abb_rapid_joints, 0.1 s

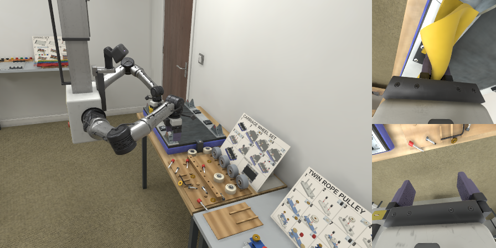R joints 149 74 -130 109 109 -103 31, 407 -448 260, 0 0 -100, 0 -100 0, 94. L joints 116 32 -123 107 108 -67 -4, 499 145 94, 0 0 -100, 94 35 0, 13. Torso joints 183. Base. Camera -21 -1539 932, 37 81 -46, 92 -38 7
T_ROB_R: MoveAbsJ [149.3,73.9,-129.7,108.7,109.4,-102.6,31.4], vmax, fine, tool0;
T_ROB_R: g_MoveTo 94.0;
T_ROB_L: MoveAbsJ [116.3,31.6,-123.1,107.0,107.7,-66.9,-4.4], vmax, fine, tool0;
T_ROB_L: g_MoveTo 12.6;
Set_torso [183.4];
Set_base [0.0,0.0,0.0];

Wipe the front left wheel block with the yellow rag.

T_ROB_R: MoveAbsJ [149.4,73.9,-129.7,108.6,109.4,-102.7,31.4], vmax, fine, tool0;
T_ROB_L: MoveAbsJ [117.2,33.6,-123.5,111.2,106.4,-66.6,-2.2], vmax, fine, tool0;
T_ROB_L: g_MoveTo 6.1;
